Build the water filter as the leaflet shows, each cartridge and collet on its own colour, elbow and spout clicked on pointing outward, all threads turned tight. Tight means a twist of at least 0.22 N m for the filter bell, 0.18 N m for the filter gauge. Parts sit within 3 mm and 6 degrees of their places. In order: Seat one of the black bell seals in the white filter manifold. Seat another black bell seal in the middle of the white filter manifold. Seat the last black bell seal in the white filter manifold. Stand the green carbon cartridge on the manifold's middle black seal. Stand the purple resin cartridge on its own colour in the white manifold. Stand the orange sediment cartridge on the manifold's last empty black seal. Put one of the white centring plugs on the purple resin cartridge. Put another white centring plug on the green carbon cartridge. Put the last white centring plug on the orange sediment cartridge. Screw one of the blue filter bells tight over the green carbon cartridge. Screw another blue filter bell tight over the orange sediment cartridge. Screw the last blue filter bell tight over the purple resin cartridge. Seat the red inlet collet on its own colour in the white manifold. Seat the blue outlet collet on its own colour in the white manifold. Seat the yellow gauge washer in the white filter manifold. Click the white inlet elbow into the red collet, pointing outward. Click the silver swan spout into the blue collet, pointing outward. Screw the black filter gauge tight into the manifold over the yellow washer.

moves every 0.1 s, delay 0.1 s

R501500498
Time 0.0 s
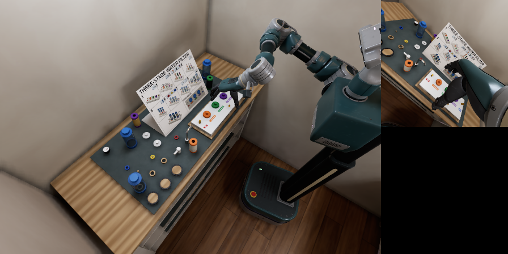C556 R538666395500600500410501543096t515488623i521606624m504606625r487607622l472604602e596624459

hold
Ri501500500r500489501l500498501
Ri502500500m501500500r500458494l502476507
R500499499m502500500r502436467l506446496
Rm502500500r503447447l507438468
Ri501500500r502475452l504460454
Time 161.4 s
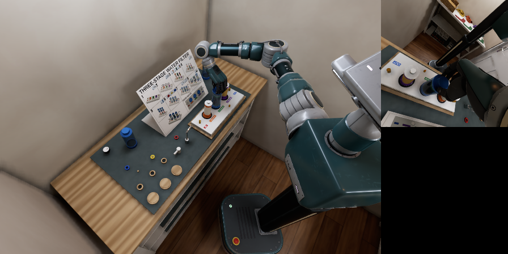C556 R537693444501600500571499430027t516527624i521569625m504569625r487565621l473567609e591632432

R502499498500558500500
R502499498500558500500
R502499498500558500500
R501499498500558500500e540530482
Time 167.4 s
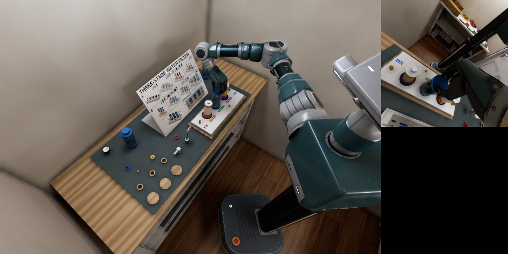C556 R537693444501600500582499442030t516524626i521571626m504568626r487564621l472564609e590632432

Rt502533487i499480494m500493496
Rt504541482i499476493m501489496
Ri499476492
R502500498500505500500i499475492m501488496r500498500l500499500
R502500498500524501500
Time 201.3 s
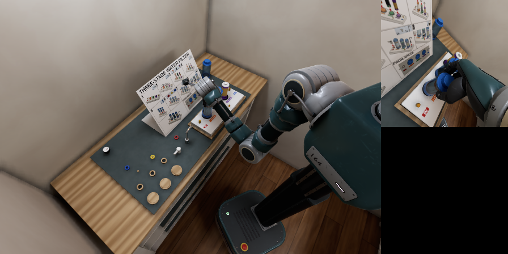C556 R523698427499600501551500586049t515515624i522579626m504580625r488572621l472584609e561674342

R503503499499534499500t501499500i500502500m500502500l500502500
Rt501500500i500503500m500503500r500503500l501501500
R503501498500503500500t501499500i500503500m500503500r500503500l500503500
Rt501495500i500506500m500505500r500508500l500506499
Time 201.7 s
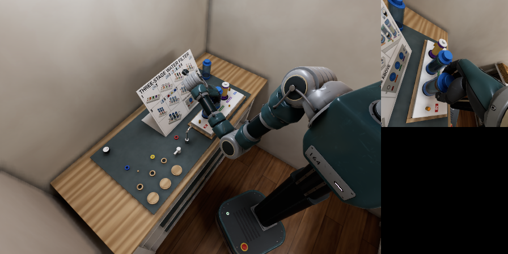C556 R523699427500600500585500552054t515512624i522581625m504582625r487574621l472586609e545670343

R502499499t500492500i499507500m500507501r500512500l500508498
Rt499493500i499504500m500504501l500504499
R500498500500499500500t499498500i499500500m500501500
R500493500500493500500t499501500i500499500m500497500l500498501
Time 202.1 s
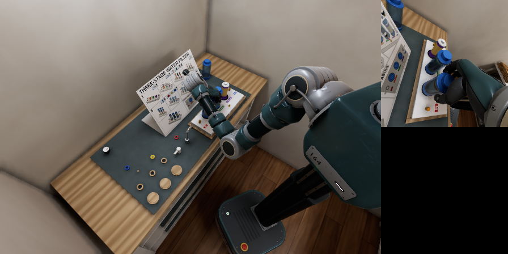C556 R524699427500600501585500552068t516505624i521587625m504589626r487585622l472593608e545670343

R501488499500487500500t499503500l500497501
R503485497500483500500l500497501
R504485496500480500500t500504500i500498500m500498500r500497500
R503490498500468501500t500506500i500495500m500495500r500495500l500495500e534510497
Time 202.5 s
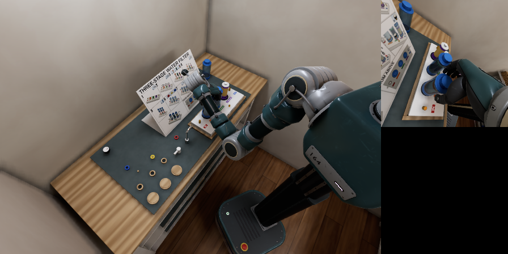C556 R523695426500600500577500564064t515507624i521586625m504586625r487587621l472590609e549671342

R502496499500454501500m500495500r500495500e550512498
R502499500501445500500t500505500i500495500m500495500r500495500l500496500e561510502
R502499499501443500500t500504500i500495500m500495500r500495500l500496500
R501499500501443501500t500501500i500499500m500499500l500495500e566501517
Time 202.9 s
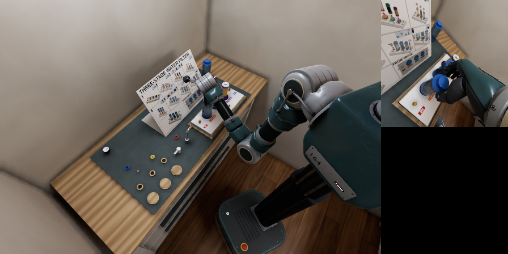C556 R524693426501600500531500595054t515512624i521582625m504581626r487581621l472585609e566675341

R501499500500444501500t500509499i500495499m500497499r500495500l500493500
R501499500500443501500t500506500i500497500m500499500
R501499500500443501500t500507500i500496500m500498500r500496500l500496500
R501499500500443501500t500505500i500496500m500497500r500502500l500502500
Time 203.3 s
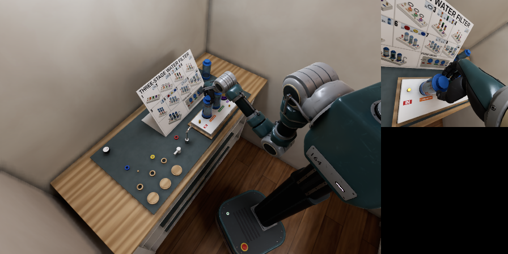C556 R524693426501600501455500589044t515519624i521578625m504578625r487576621l472578609e591673350

R501500500500444501500t500506499i500495499
R500500499499444501500t500507498i500494499m500495499r500497500l500496500e533466554
R500500499499443501500t500503500i500496500r500493500l500493500
R500500498499443500500t500502500e504469553
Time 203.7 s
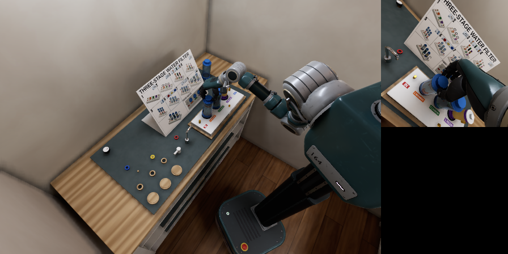C556 R524692426501600501405500532038t515523624i521576625m504577625r487576621l472578609e610662370

R500501498500443500500t500499500i500498500m500497499r500497500
R500501498500443500500t500498500m500497500
R501501499500443500500t500497500m500498500
R500501500499443500500t500498501i500498500m500498501r500498500l500498500
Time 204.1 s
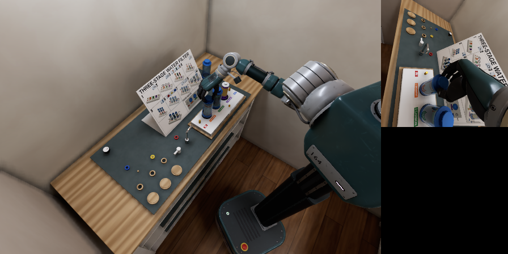C556 R524692426500600501410501456036t515524623i521575625m504574625r487570621l472572609e609650390

R500501499499443499500
R500501499500444499500t500495500i500503500m500505500r500508500l500508500
R501501499501445499500t500495500i500504500m501507500
R501501499501463500500i500505500m501508501
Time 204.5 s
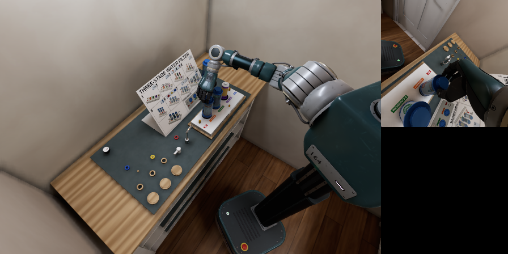C556 R524692426499600500467500406037t515521624i521574625m504572625r487570622l472572609e596640405

Ri500502500m501507501
R501500498500498499500m500506502
Ri500499500
Rm500500501
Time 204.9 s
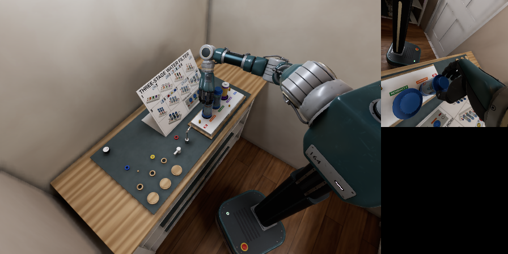C556 R524692426500600500499500400048t515516624i521578625m504581626r487578622l472579609e590636410

R500500499500500500500t500498500i500501500r500502500l500503500
Rt500492500i500507500m500504499r500508500l500508500
R500499498t500491500i500509500m500506499r500509500l501508500
Ri500507500
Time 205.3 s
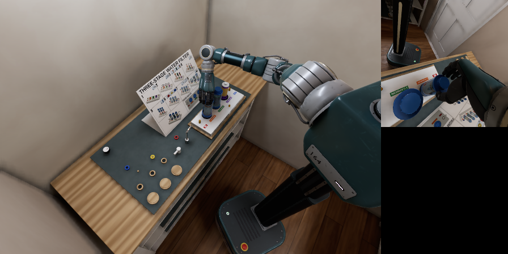C556 R524693426500600500499500400054t515512624i521581625m504582626r487582622l472585609e590636410

Rl500502500
Rl500501500
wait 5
R499499500
R499498500t500504500i500497500m500497500r500497500l500499500
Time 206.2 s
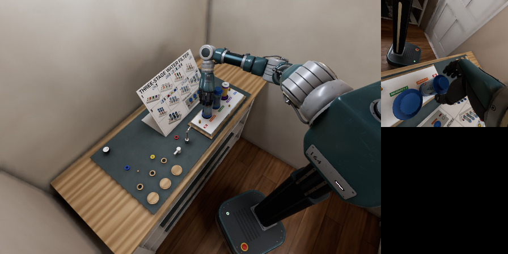C556 R524692426500600500499500400064t515507624i521586625m504586625r487587622l473589609e590636410

Rt500509500i500491500m500492500r500492500l500493500
Rt500513500i500488500m500488500r500488500l500490500
Rt500512500i500488500m500488500r500488500l500490499
Rt500510500i500488500m500488500r500488500l500490500
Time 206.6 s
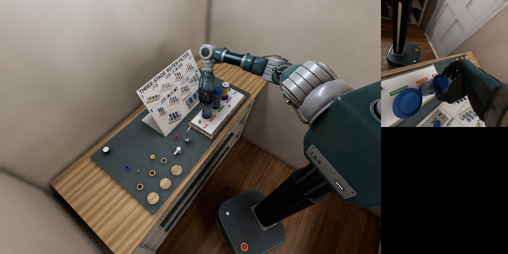C556 R524692426500600500499500400041t515519624i521575625m504575625r487576622l473579609e589636410

Rt500509500i500488500m500488500r500488500l500489500
Rt500509500i500488500m500488500r500488500l500488500
Rt500504499i500496499m500499499r500495500l500493500
Rt502521494i500489496m500497497
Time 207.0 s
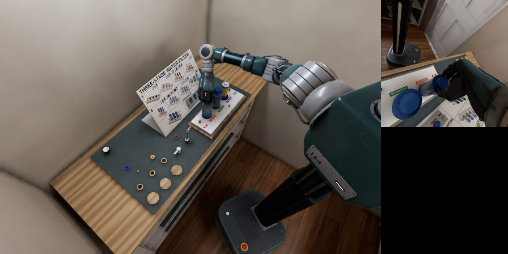C556 R524692426500600500499500400030t515523625i521568627m504567627r487563622l472567609e589636410

Rt504535486i499482493m500493496
Rt504539483i499478492m500490496
Rt504538483i499475491m500487495l500499500
Ri499474491m501486495r500498500l500497500
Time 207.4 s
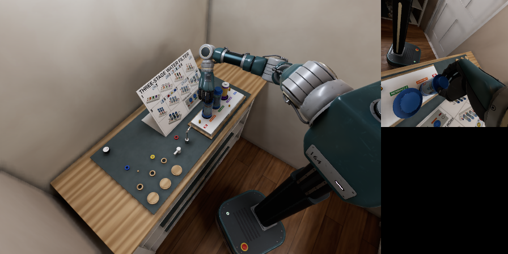C556 R524692426500600500499500400027t515527624i521570626m504568625r487563622l472566609e589636410

Rt504537484
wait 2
R500500498500521500500
R500500498500542500500
R500500498500555500500
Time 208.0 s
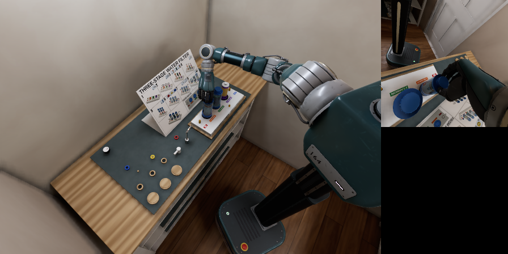C556 R524692426500600500491500400027t515527624i521569626m504568625r487562622l472563609e591637409

R500500499500556500500
R500500499500556500500
R499500499500555500500
R499501499500555500500
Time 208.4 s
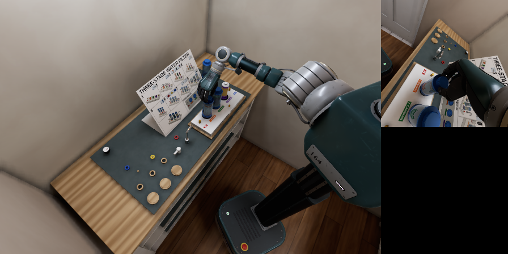C556 R524692426500600500425500434027t515527624i521569626m504568625r487562622l472563609e605647397

R499501499500556500500
R499501499500556499500e509525456
R499501500500555499500
R499501500500555500500e484532453
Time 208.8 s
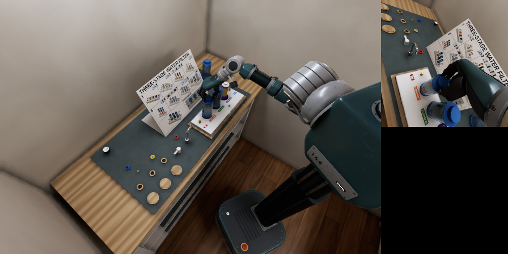C556 R524692426500600500400500504027t515527624i521569626m504568625r487562622l472563609e613655380

R500501500500555500500
R500502500499556499500
R500502500499556499500e447528457
R500502500500556499500
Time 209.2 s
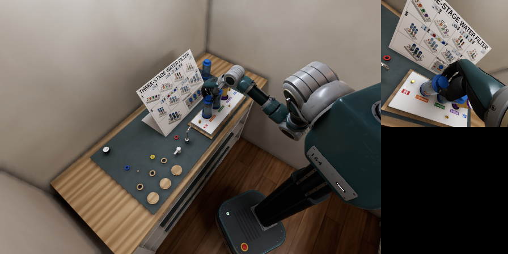C556 R524692426499600500430500571027t515526624i521569625m504568625r487562622l472563609e605668361

R500502500500556498500
R500502500499556498500
R500502500499555498500e434503486
R501502500499555499500
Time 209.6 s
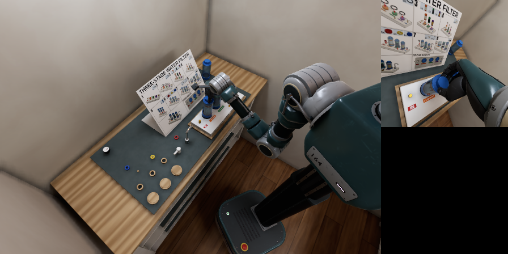C556 R523692426499600500499500600027t515526624i521569625m504568625r487562622l472563609e580675347

R501503500499555499500t504530489i499481494m500490497
R501503500499556499500t501511498i500494499m500497499
R501502499498553499500t501500500i500501500m500501500r500501500l500501500e429480500
R501502499498535499500t500499500i500502500r500502500l500502500e448482498
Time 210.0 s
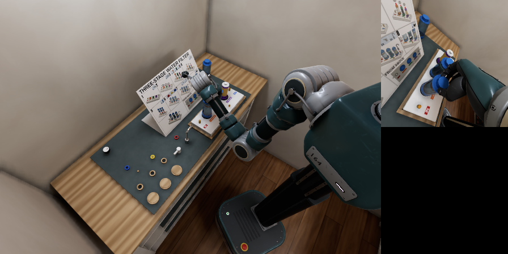C556 R523692426499600502568499573028t514525624i521569625m504568625r487562622l472563609e555672344

Rt501499500i500503500m500502500r500503500l500503500
Rt501498500i500503500m500502500r500503500l500503500
Rt501494499i500506500m500506500r500507500l500507500
Rt501490499i499512500m500510500r500512500l500513500
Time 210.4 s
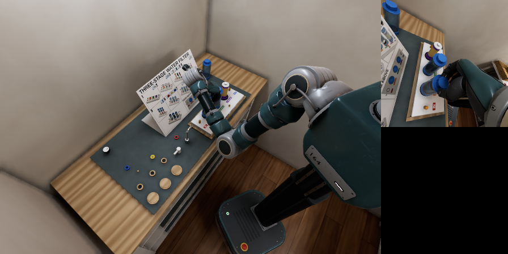C556 R524692426500600501587499549032t514523624i522570625m504570625r487564622l472566609e542668343

Rt500493500i499513500m500511500r500512500l500513500
R501502499t500497500i499512500m500509500
R501501499499488500500t500501501i499500500m500508501e501501492
R501501499499467501500i500495500m500502500e517508482
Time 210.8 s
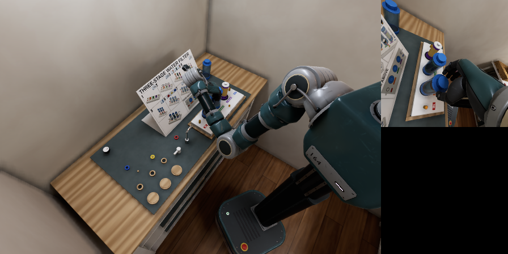C556 R523692426500600501587499549051t515515624i521583625m504579625r487577622l472579610e542668343

R501499499500450501500m500496500e542516485
R502499499501443500500m500495500e562519496
R502499500501441500500i501497501
R501500500500441501500i500498500e567509511
